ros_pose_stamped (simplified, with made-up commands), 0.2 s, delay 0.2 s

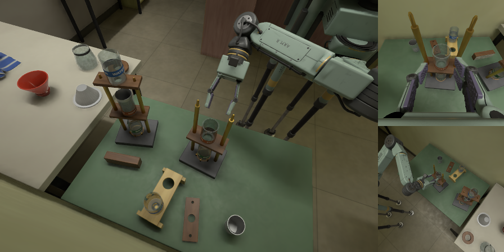R 561 -377 1025, 78 -8 -62, -10 -100 1, 57. Base. Camera 948 -372 1476, -53 -14 -84, -30 95 4
pose: {position: {x: 0.5614, y: -0.3768, z: 1.0246}, orientation: {x: 0.898, y: -0.042, z: 0.436, w: 0.024}}
gripper: {position: 0.0567}
base: {forward: 0.0000, left: 0.0000, turn_left: 0.000}

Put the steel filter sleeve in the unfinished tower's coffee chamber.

pose: {position: {x: 0.5680, y: -0.3114, z: 1.0172}, orientation: {x: 0.906, y: -0.072, z: 0.416, w: 0.033}}
gripper: {position: 0.0768}
